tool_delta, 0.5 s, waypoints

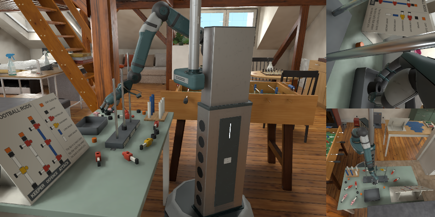R -297 386 1251, -37 86 34, -67 0 -74, 20, tips 16 29 124, 21 65 126, 4 63 125. Base. Camera 504, 0 28 96, 100 0 0

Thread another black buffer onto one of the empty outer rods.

R462500435500500500485t501515496i500489497m500495498 B500500500
